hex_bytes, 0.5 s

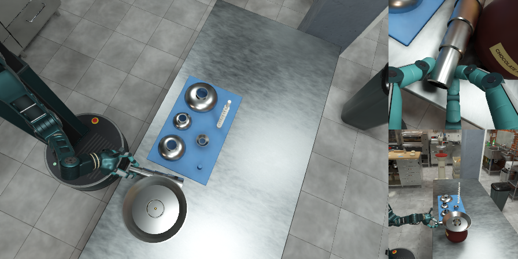R -185 1073 194, 69 69 -22, -30 0 -95, 21, tips 0 -36 155, 9 5 154, -8 5 153. Base. Camera 2019, 6 94 34, 100 -6 0

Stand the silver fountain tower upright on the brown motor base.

9547556D774D845894F55800800800800800800800800800800800800
